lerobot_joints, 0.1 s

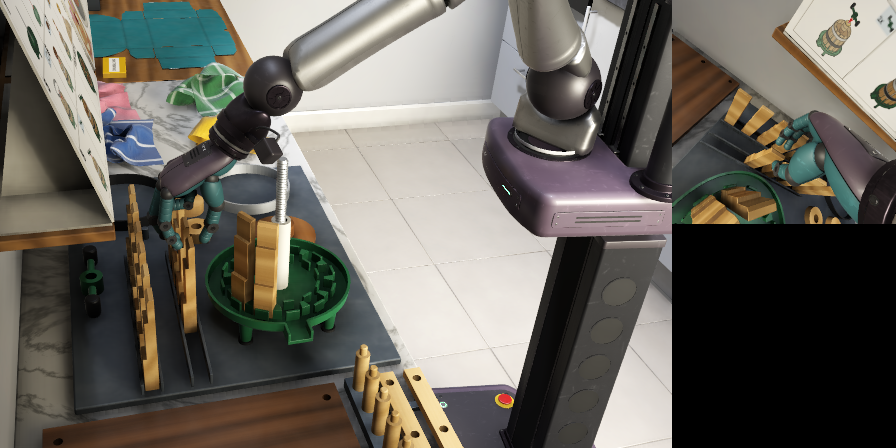R joints -37 42 -25 84 21 20 -2, 654 213 171, 0 0 -100, 99 14 0, 23, tips 15 28 124, 24 65 125, 6 67 125, -10 40 66, -21 39 59. Torso joints 753. Base. Camera 630 1134 791, -16 -83 -54, -99 14 7
{"j1.pos": -37.2, "j2.pos": 42.4, "j3.pos": -25.0, "j4.pos": 84.3, "j5.pos": 21.3, "j6.pos": 20.5, "j7.pos": -2.3, "grip.pos": 24, "thumb_x.pos": 14.7, "thumb_y.pos": 27.6, "thumb_z.pos": 124.3, "index_x.pos": 23.7, "index_y.pos": 65.5, "index_z.pos": 125.4, "middle_x.pos": 6.1, "middle_y.pos": 66.6, "middle_z.pos": 124.9, "ring_x.pos": -9.7, "ring_y.pos": 40.4, "ring_z.pos": 65.7, "little_x.pos": -21.4, "little_y.pos": 38.8, "little_z.pos": 59.5, "t1.pos": 752.9, "forward.pos": 0.0, "left.pos": 0.0, "turn_left.pos": 0.0}

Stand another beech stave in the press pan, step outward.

{"j1.pos": -35.9, "j2.pos": 44.3, "j3.pos": -23.0, "j4.pos": 84.9, "j5.pos": 21.8, "j6.pos": 17.7, "j7.pos": -3.3, "grip.pos": 16, "thumb_x.pos": 14.7, "thumb_y.pos": 31.6, "thumb_z.pos": 124.3, "index_x.pos": 23.7, "index_y.pos": 60.5, "index_z.pos": 125.3, "middle_x.pos": 6.1, "middle_y.pos": 62.6, "middle_z.pos": 124.9, "ring_x.pos": -9.7, "ring_y.pos": 40.6, "ring_z.pos": 65.7, "little_x.pos": -20.9, "little_y.pos": 39.1, "little_z.pos": 58.9, "t1.pos": 753.0, "forward.pos": 0.0, "left.pos": 0.0, "turn_left.pos": 0.0}
